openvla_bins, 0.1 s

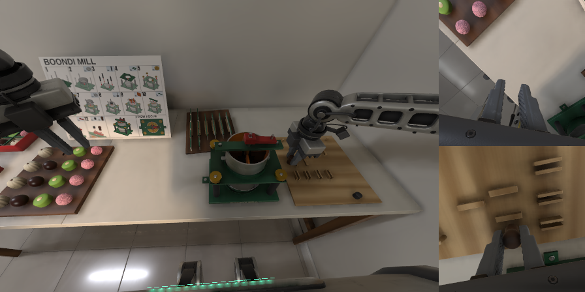R 252 42 506, 0 66 75, 8 75 -66, 22. L -307 -2 311, 0 65 76, 79 -47 40, 20. Base. Camera 1294, 0 -66 -75

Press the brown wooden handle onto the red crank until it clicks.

127 124 124 128 128 128 1 128 128 128 128 128 128 47 128 128 128
